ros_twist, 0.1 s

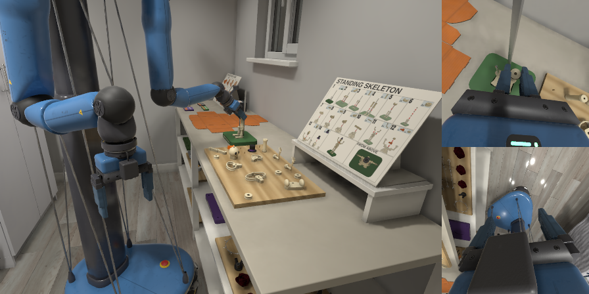R 306 -235 138, -1 0 -100, -38 -92 0, 94. L 249 662 140, 39 62 -68, 85 -53 0, 22. Base. Camera 709 -600 466, -39 85 -35, 90 43 2

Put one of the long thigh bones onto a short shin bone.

right_twist: {linear: {x: 0.000, y: 0.000, z: 0.000}, angular: {x: 0.00, y: 0.00, z: 0.00}}
right_gripper: {position: 0.094}
left_twist: {linear: {x: 0.001, y: 0.000, z: -0.009}, angular: {x: 0.00, y: 0.00, z: 0.00}}
left_gripper: {position: 0.038}
cmd_vel: {linear: {x: 0.000, y: 0.000}, angular: {z: 0.00}}
